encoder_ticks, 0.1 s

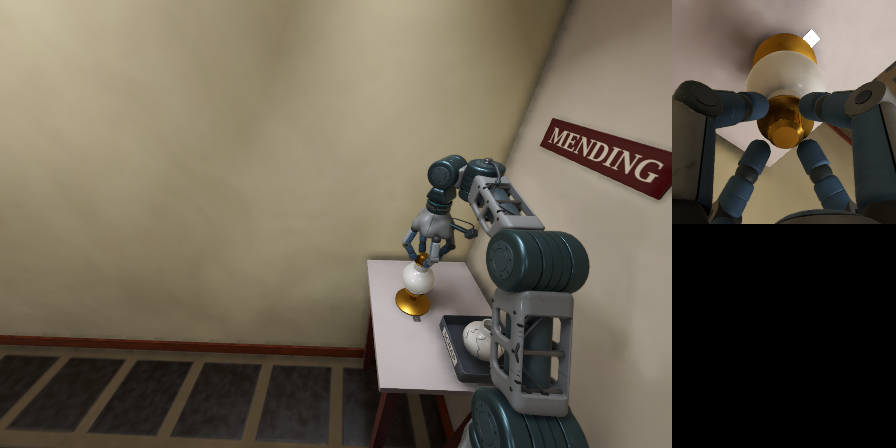R joints 43 -43 25 65 -46 90 -43, 590 -61 211, 0 0 -100, 2 100 0, 41, tips 0 -30 157, 30 0 157, 0 30 157, -31 0 157. Torso joints 503. Base. Camera 28 168 694, 83 5 -56, 6 -100 0
2540,1557,2337,2782,1525,3070,1560,41,0,-30,157,30,0,157,0,30,157,-31,0,157,503,0,0,2048

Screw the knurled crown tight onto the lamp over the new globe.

2473,1657,2329,2795,1422,3072,1331,32,0,-25,157,25,0,157,0,26,157,-26,0,157,502,0,0,2048
